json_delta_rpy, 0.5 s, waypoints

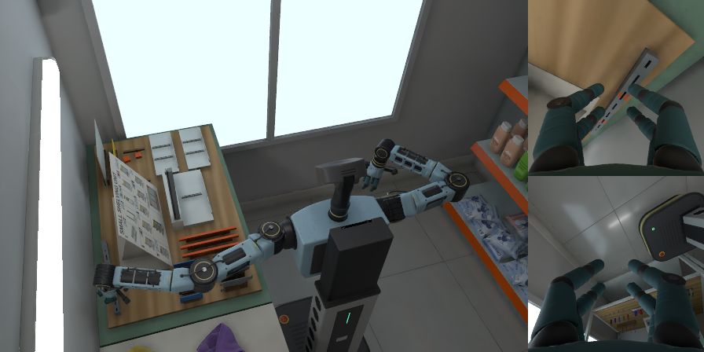R 356 -313 43, 6 12 -99, -87 50 0, 30, tips 19 -23 131, 19 24 131, -19 23 131, -19 -24 131. L 113 792 78, 33 -1 -94, -46 87 -17, 31, tips 19 24 131, 19 -23 131, -19 -24 131, -19 24 131. Base. Camera -866 581 1611, 65 -22 -73, -29 -96 2

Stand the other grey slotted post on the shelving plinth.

{"right": {"position": {"x": 0.2, "y": 0.1, "z": 0.0}, "thumb": {"thumb_x": 0.0, "thumb_y": -0.4, "thumb_z": -0.5}, "index": {"index_x": 0.0, "index_y": 0.2, "index_z": 0.0}, "middle": {"middle_x": 0.0, "middle_y": 0.1, "middle_z": 0.2}, "ring": {"ring_x": 0.0, "ring_y": -0.3, "ring_z": -0.1}}, "left": {"position": {"x": 7.5, "y": 20.3, "z": -5.0}, "rotation": {"roll": 8.0, "pitch": 6.1, "yaw": -23.9}, "grip": 0.28, "thumb": {"thumb_x": 0.0, "thumb_y": -0.4, "thumb_z": -0.1}, "index": {"index_x": 0.0, "index_y": -0.5, "index_z": -0.2}, "middle": {"middle_x": 0.0, "middle_y": -0.1, "middle_z": -0.1}, "ring": {"ring_x": 0.0, "ring_y": 0.0, "ring_z": -0.3}}}
